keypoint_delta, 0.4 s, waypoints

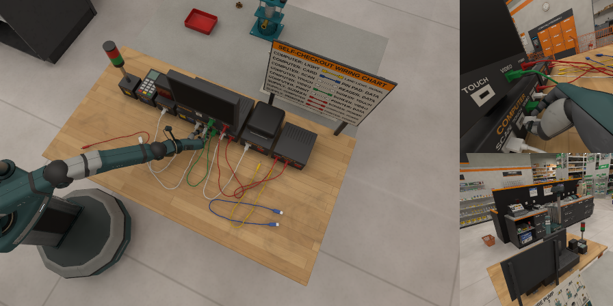R -121 1192 541, 37 47 80, 90 3 -43, 4, tips 15 34 124, 16 61 125, 7 45 63. Base. Camera 2088, 0 94 35, 100 0 0

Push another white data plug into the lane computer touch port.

R499500502505499498497499502t501507498i501494498m500500500 B500500500
